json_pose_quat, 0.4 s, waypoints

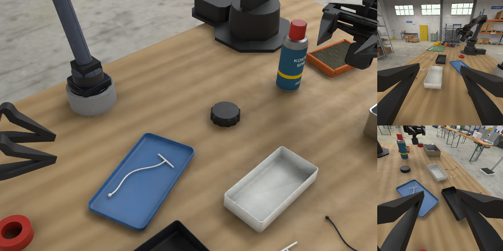R 259 -217 197, 50 74 -46, 87 -45 21, 52. L 386 279 180, 7 -99 -8, -100 -7 -3, 66. Camera 660 -349 583, -53 51 -68, 70 71 -1
{"right": {"position": [0.259, -0.217, 0.197], "rotation": [0.188, -0.701, -0.488, -0.485], "gripper": 0.052}, "left": {"position": [0.386, 0.279, 0.180], "rotation": [0.453, 0.531, -0.510, 0.503], "gripper": 0.066}}

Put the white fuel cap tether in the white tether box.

{"right": {"position": [0.252, -0.192, 0.165], "rotation": [0.152, -0.726, -0.563, -0.365], "gripper": 0.037}, "left": {"position": [0.386, 0.278, 0.180]}}
